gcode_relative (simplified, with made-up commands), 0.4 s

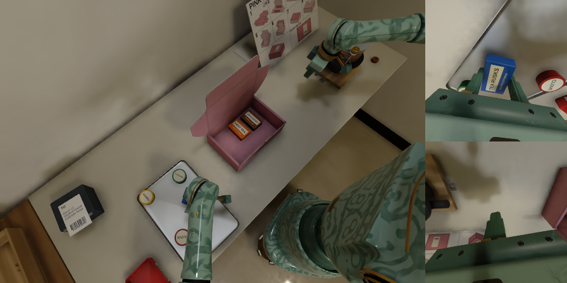R 483 -364 133, 16 -2 -99, -4 100 -2, 0. L 530 273 38, 20 8 -98, -36 93 0, 50. Base. Camera 394 303 827, 27 -28 -92, -77 -63 -3

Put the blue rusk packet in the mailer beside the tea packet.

T2 G91 G1 X-0.4 Y0.0 Z44.7 A0.0 B0.0 C0.0 S40.2
